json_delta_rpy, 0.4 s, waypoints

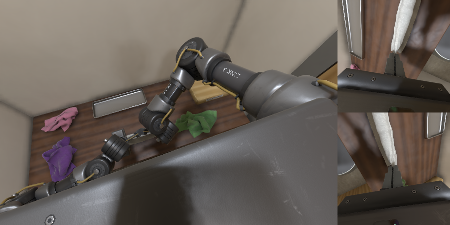R 379 -77 122, 43 -1 -90, 90 -1 43, 2. L 382 106 120, 44 0 -90, -90 0 -44, 2. Base. Camera 110 -21 820, 43 -16 -89, -34 -94 0

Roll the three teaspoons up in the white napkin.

{"right": {"position": {"x": -27.3, "y": 0.5, "z": -21.2}, "rotation": {"roll": 0.0, "pitch": 0.6, "yaw": 0.1}, "grip": 0.03}, "left": {"position": {"x": -26.5, "y": 1.1, "z": -20.2}, "rotation": {"roll": 0.0, "pitch": 1.6, "yaw": -0.5}, "grip": 0.03}}
